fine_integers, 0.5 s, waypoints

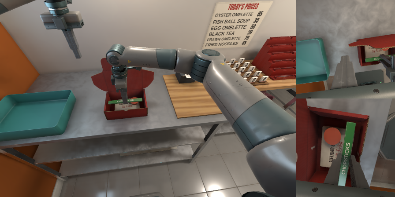R 617 53 930, 0 0 -100, -100 1 0, 21. L 723 242 1148, 0 0 -100, -1 -100 0, 0. Base. Head -7 46. Camera 137 -9 1429, 69 -9 -72, -13 -99 0
61677,5313,92969,-22138,22257,-10,2134,72256,24179,114831,-31390,115,17,0,0,0,0,-1289,8015

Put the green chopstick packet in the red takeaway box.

61658,5321,86561,-22147,22262,101,1865,72272,24122,114836,-31375,116,21,24,4,-12,-4,-1283,8016
